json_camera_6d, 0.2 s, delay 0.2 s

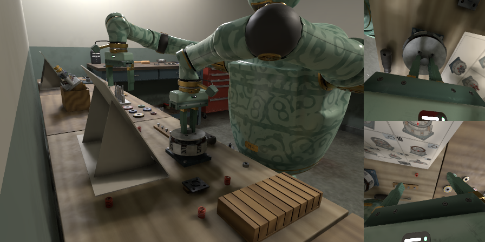R -235 -137 895, -3 95 31, -79 -22 58, 110. L 19 25 730, -3 95 30, -85 14 -50, 21. Base. Camera 342, 2 -95 -31
{"right": {"position": [-0.235, -0.137, 0.895], "rotation": [-0.616, 0.227, -0.755, -0.787, -0.215, 0.578], "gripper": 0.110}, "left": {"position": [0.019, 0.025, 0.730], "rotation": [0.520, 0.272, -0.810, -0.854, 0.138, -0.502], "gripper": 0.021}, "base": [0.000, 0.000, 0.000]}

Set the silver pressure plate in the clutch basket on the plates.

{"right": {"position": [-0.235, -0.137, 0.895], "rotation": [-0.616, 0.227, -0.755, -0.787, -0.215, 0.578], "gripper": 0.110}, "left": {"position": [0.019, 0.026, 0.731], "rotation": [0.494, 0.276, -0.825, -0.869, 0.131, -0.477], "gripper": 0.000}, "base": [0.000, 0.000, 0.000]}
